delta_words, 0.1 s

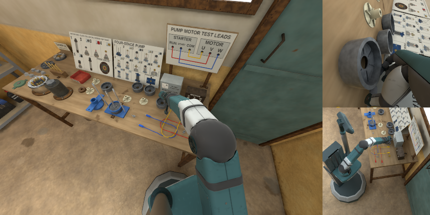R 44 642 512, 37 83 41, -74 0 67, 14, tips 17 26 107, 17 68 108, 6 43 74. Base. Head 70 56. Camera 667, 0 83 56, 100 0 0

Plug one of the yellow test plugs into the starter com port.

R left 8 near 10 ccw 1 open 1t501500499m500500500 B500500500
